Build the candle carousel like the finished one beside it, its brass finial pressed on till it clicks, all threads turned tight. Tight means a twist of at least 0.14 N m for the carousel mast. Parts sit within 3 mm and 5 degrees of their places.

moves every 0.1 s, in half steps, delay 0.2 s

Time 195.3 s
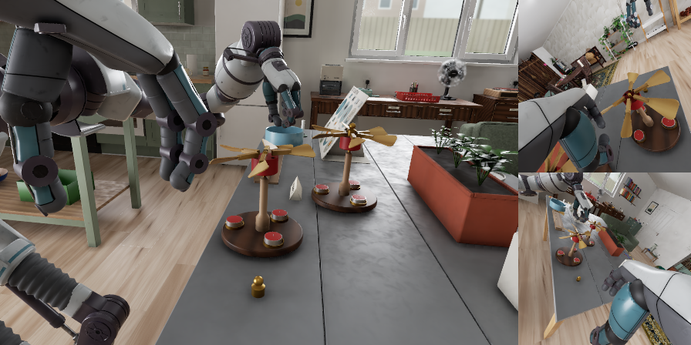C520 R473524318500600501579500561080t521508653i534608655m509608655e369517244 L519543455511599494453510588004t525460633i527424635m509446591e457552564

L506484637501512504500m500500501
L504486638501512504500
L505492635501512504500e410426542
L506496634502512503500e411410536
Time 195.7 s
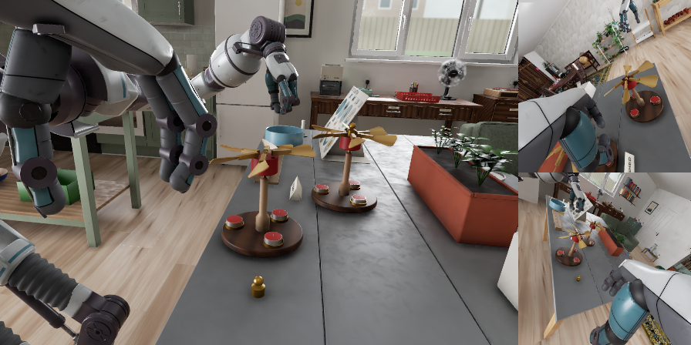C520 R473524318500600501579500561080t521508653i534608655m509608655e369517244 L520539486508599493462509592005t525460633i527423635m509446593e437541578

L506500634502512503500e416390528
L506506634501512502500
L507516632501512502500
L506536623503512501500
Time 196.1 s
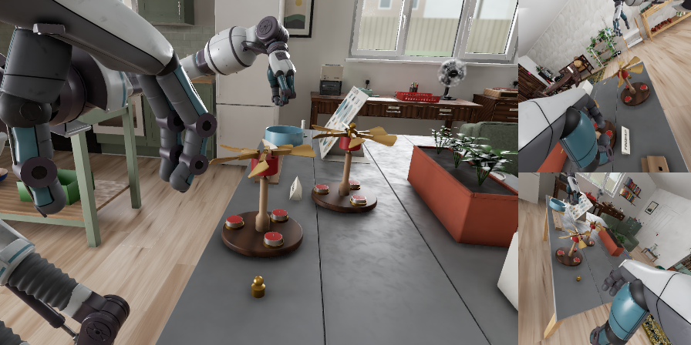C520 R473524318500600501579500561080t521508653i534608655m509608655e369517244 L521538513506600493470509595005t525460633i527423635m509446593e419523585

L506560615504512502500
L505578611502512503500
L507584610502512503500
L504584609502514503500
